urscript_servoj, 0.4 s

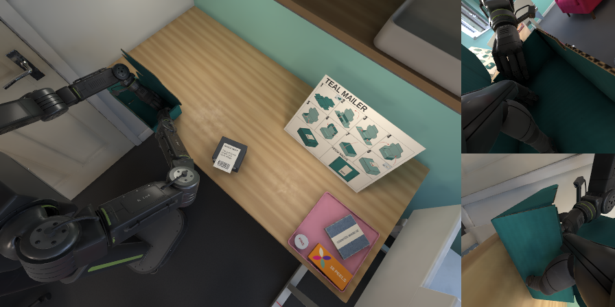R joints 54 22 -95 75 19 -16 5, 557 19 825, 56 2 -83, 15 98 12, 11, tips 14 28 105, 18 51 105, 3 51 105, -10 50 102, -23 51 92. L joints 44 17 -37 41 79 -70 -98, 572 146 811, 11 -6 -99, 5 100 -6, 81, tips 12 12 100, 17 -87 105, 3 -86 105, -11 -86 102, -24 -85 88. Torso joints 814. Base. Camera 273 -484 1736, 29 18 -94, 53 -85 1
servoj([0.9461, 0.3827, -1.6532, 1.3169, 0.3367, -0.2822, 0.0900]) # right
rq_move(219) # right
set_thumb([0.014, 0.028, 0.105]) # right
set_index([0.018, 0.051, 0.105]) # right
set_middle([0.003, 0.051, 0.105]) # right
set_ring([-0.010, 0.050, 0.102]) # right
set_little([-0.023, 0.051, 0.092]) # right
servoj([0.7656, 0.2916, -0.6465, 0.7172, 1.3794, -1.2213, -1.7160]) # left
rq_move(0) # left
set_thumb([0.012, 0.012, 0.100]) # left
set_index([0.017, -0.087, 0.105]) # left
set_middle([0.003, -0.086, 0.105]) # left
set_ring([-0.011, -0.086, 0.102]) # left
set_little([-0.024, -0.085, 0.088]) # left
set_torso([0.814])
set_base([0.000, 0.000, 0.0000])

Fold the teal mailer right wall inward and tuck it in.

servoj([0.8623, 0.3663, -1.5656, 1.2719, 0.2109, -0.2722, 0.0763]) # right
rq_move(218) # right
set_thumb([0.012, 0.028, 0.104]) # right
set_index([0.018, 0.053, 0.105]) # right
set_middle([0.004, 0.052, 0.105]) # right
servoj([0.7807, 0.2715, -0.6561, 0.6614, 1.3682, -1.2124, -1.7337]) # left
rq_move(31) # left
set_thumb([0.013, 0.011, 0.102]) # left
set_index([0.018, -0.086, 0.105]) # left
set_middle([0.004, -0.082, 0.107]) # left
set_little([-0.024, -0.085, 0.087]) # left
set_torso([0.813])
set_base([0.000, 0.000, -0.0003])
